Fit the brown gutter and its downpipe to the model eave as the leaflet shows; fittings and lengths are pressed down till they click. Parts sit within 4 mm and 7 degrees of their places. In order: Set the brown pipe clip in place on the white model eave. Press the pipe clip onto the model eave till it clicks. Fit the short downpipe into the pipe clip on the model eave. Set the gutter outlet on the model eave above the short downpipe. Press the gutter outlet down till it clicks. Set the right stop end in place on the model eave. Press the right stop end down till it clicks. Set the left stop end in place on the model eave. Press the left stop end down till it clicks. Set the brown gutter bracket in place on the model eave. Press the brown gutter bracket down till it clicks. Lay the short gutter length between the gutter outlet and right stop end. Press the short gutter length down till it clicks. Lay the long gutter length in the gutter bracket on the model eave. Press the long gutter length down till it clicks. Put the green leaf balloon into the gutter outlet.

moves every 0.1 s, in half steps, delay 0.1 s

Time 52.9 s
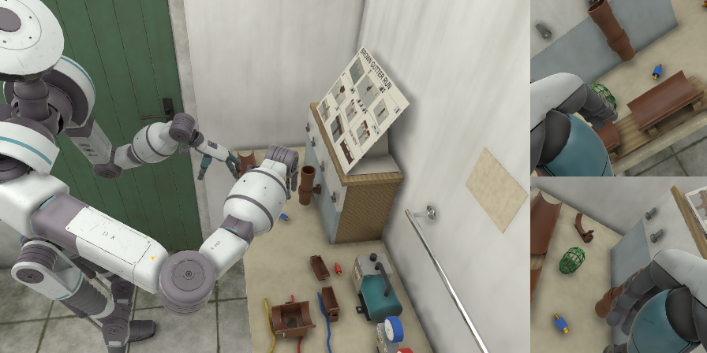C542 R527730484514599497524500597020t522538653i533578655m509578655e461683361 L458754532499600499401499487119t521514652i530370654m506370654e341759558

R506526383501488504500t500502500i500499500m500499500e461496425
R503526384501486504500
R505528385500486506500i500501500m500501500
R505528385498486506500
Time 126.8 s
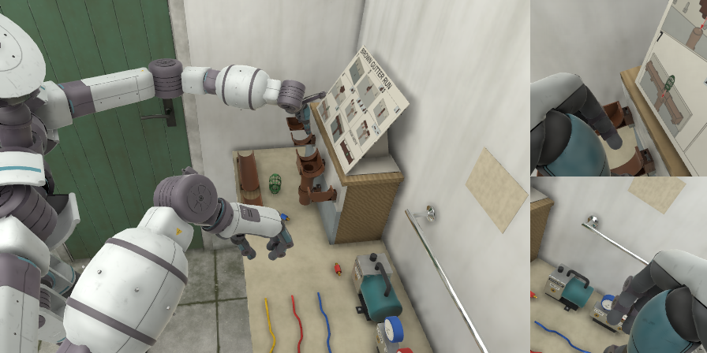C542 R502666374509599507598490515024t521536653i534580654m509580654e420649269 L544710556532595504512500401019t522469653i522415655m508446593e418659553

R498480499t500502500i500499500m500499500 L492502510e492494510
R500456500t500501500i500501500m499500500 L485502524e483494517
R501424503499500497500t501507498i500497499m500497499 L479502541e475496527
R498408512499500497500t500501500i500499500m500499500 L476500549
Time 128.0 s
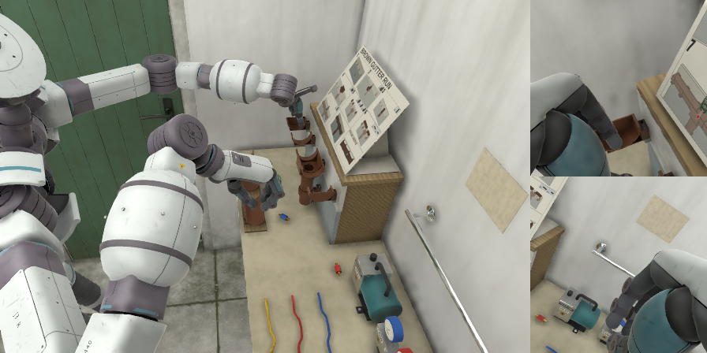C542 R499654399514599506598485514009t522546651i534576654m509574653e447642284 L538710567531595504512500401019t522469653i522415655m508446593e411658560

R487568595
R487570595501500498500
R487570595501500498500
R487568595499500496500e578506591
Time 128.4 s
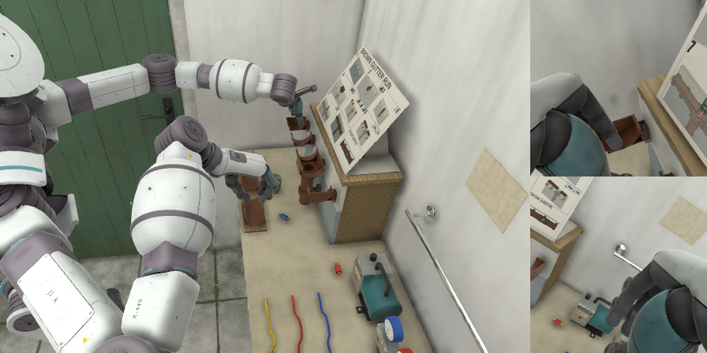C542 R497668419516599506598483513017t521539653i534577654m509577654e462640298 L538710567531595504512500401019t522469653i522415655m508446593e411658560

R487566595e575508599
R487566595499500496500e571512604
R487568595e566522606
R487566595501500496500e558524610
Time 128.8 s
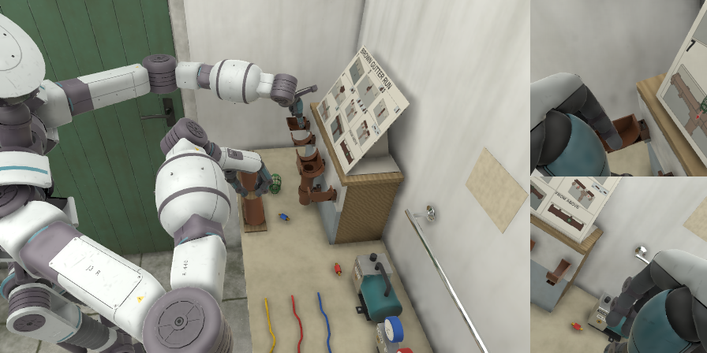C542 R495681438518598505597481513017t521539653i534577654m509577654e478642318 L538711567531595504512500401019t522469653i522415655m508446593e412658560

R487568595501500496500e553528612
R487568595e546532614
R485568595499500497500e539536616
R487564595499500496500e531536615
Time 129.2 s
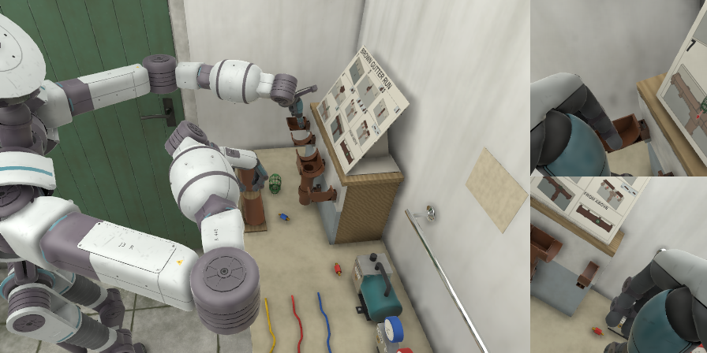C542 R492695457520598506597479513017t521539653i534577654m509577654e489647341 L538711567531595504512500401019t522469653i522415655m508446593e412659560

R485568595e525538615
R485570595501500496500e520542611
R487566595501500496500e512542610
R489566596499500496500e506540608
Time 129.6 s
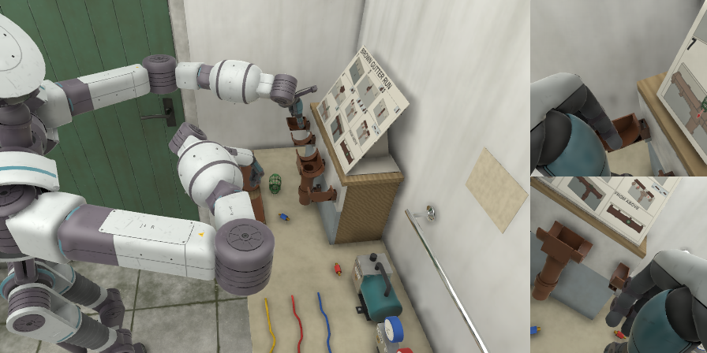C542 R490708476522597505596477513017t521539653i534577654m509577654e494655364 L538711567531595504512500401019t522469653i522415655m508446593e412659560

R487566595e500540606
R486570593501500496500e495544602
R487572589501500496500e489544596
R490578581501500496500e484546588
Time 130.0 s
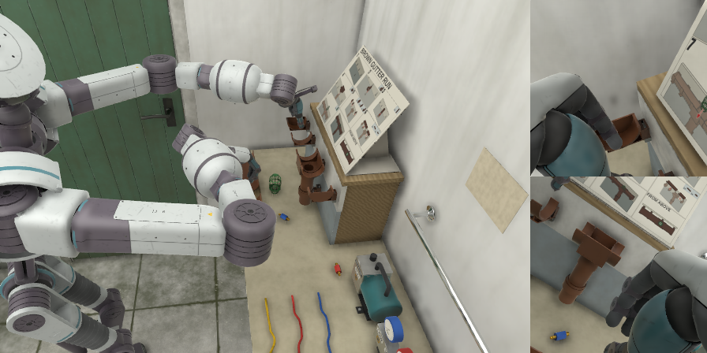C542 R487722496524597504596475513017t521539653i534577654m509577654e495663386 L538711567531595504512500401019t522469653i522415655m508446593e412658560

R490586569501500496500e482550574
R492592552501500496500e481552559
R495594537e481552542
R498592523501500496500e481550529
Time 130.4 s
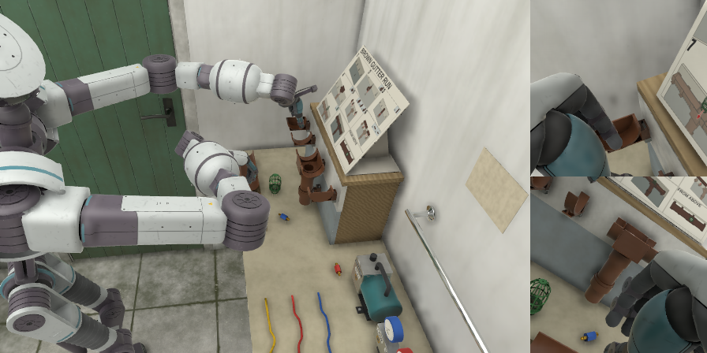C542 R485741511527596504595473512017t521539653i534577654m509577654e490675404 L538711567531595504512500401019t522469653i522415655m508446593e411658560

R498594512e483550519
R499594502501500498500e483550511
R500574500501500498500e487540506
R501554498e490528503
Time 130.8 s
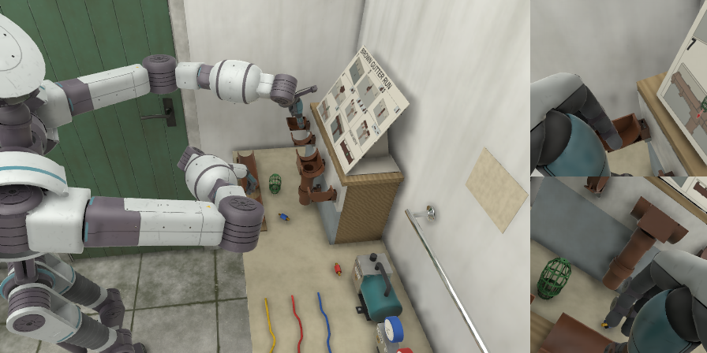C542 R485757514528596504595471512017t521539653i534577654m509577654e488683407 L538711567531595504512500401019t522469653i522415655m508446593e412658560

R501528498501500498500
hold
hold
hold
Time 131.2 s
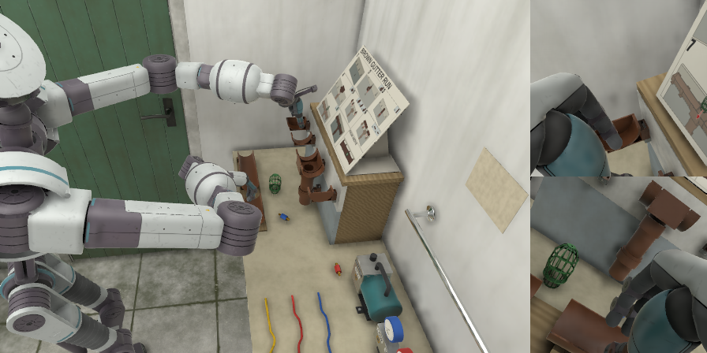C542 R485764514530595504595470512017t521539653i534577654m509577654e486687407 L538710567531595504512500401019t522469653i522415655m508446593e411658560

hold
hold
hold
L503500499
hold
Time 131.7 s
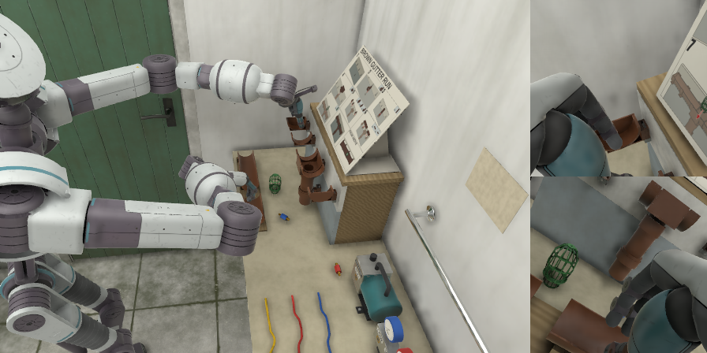C542 R485764513530595504595470512017t521539653i534577654m509577654e486686407 L538710567531595504512500401019t522469653i522415655m508446593e412658560

hold
hold
R500518500
R500538500
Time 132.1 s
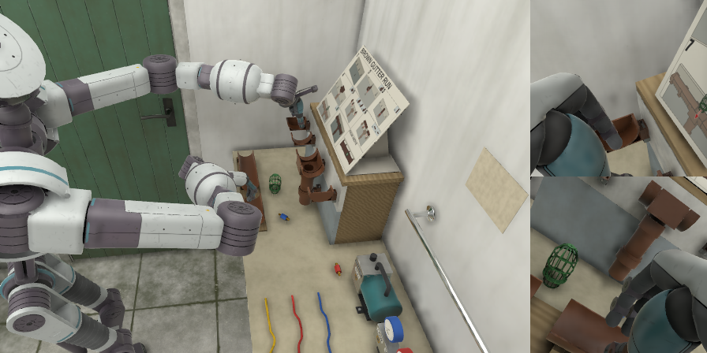C542 R485764513530595504595470512017t521539653i534577654m509577654e486686407 L539710566531595504512500401019t522469653i522415655m508446593e412658560

R498552499
R500548500e490522505 L502500501
R500544500e492516506
R500536500
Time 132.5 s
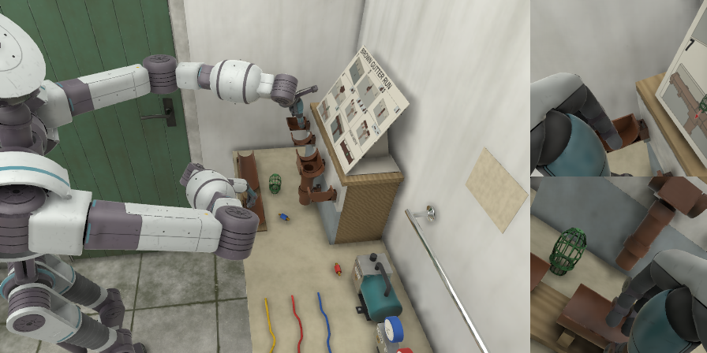C542 R486775513530595504595470512017t521539653i534577654m509577654e484692408 L539710567532595504512500401019t522469653i522415655m508446593e412658560

R498524499
hold
R500500500
Rt500501500i500499500m500499500
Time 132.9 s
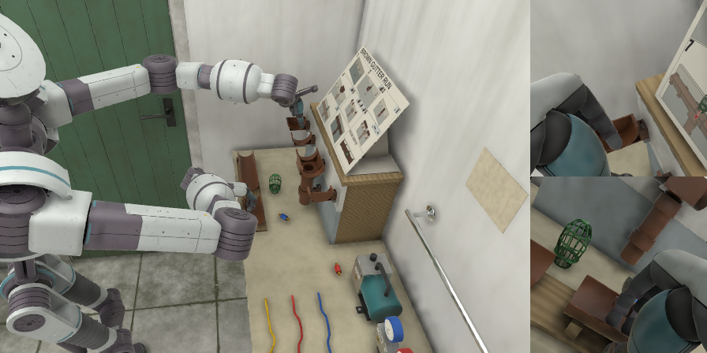C542 R485778513530595504595470512017t521539653i534577654m509577654e483694409 L539710567532595504512500401019t522469653i522415655m508446593e412658560

Rt500504500i500496500m500496500
hold
Rt500504500i500496500m500496500
Rt500503500i500496500m500496500
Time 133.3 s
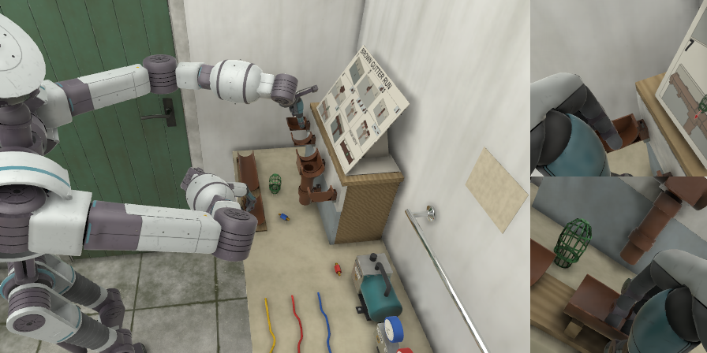C542 R485778513530595504595470512009t521543653i534573654m509573654e483694408 L539710567531595504512500401019t522469653i522415655m508446593e412658560

Rt500503500i500496500m500496500
Rt500503500i500495500m500495500
Rt500504500i500495500m500495500
Ri499500500m500501500
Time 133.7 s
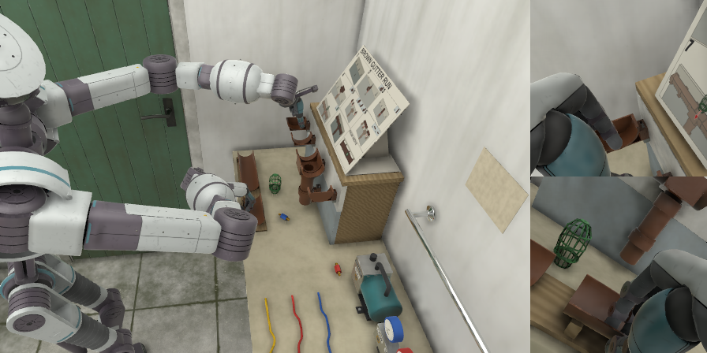C542 R485778513530595504595470512001t521547653i534568655m509568655e483694408 L539710567531595504512500401019t522469653i522415655m508446593e412658560

Rt500499500i499499500m500499500
Rt501507498i499496499m499495498
Rt502514495i498491497m499491496
R500498500t502520493i498489496m499490495
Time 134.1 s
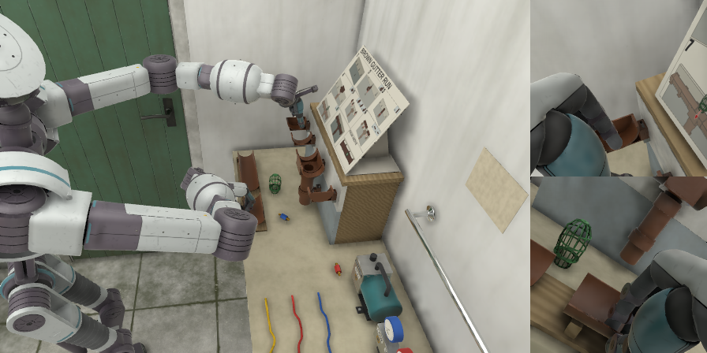C542 R485778513530595504595470512000t522549653i533567655m509567654e483694408 L539711567531595504512500401019t522469653i522415655m508446593e412658560

R500488500t502518493
R500476500t502518493m499490495
R500464500
R500458500e509474499
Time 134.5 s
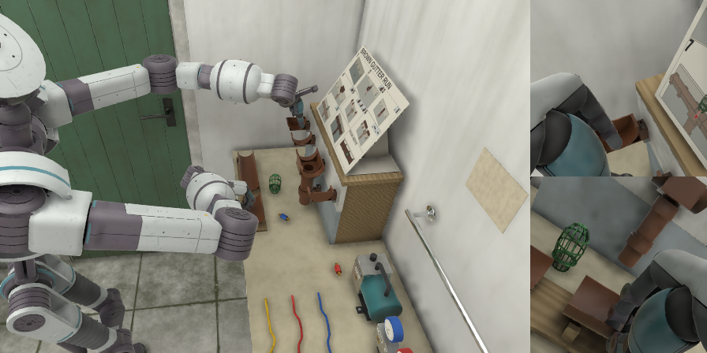C542 R485775513530595504595470512000t522549652i534567655m510567654e484693408 L539710567531595504512500401019t522469653i522415655m508446593e412658560

R500462500
R499470502
R500488500
hold
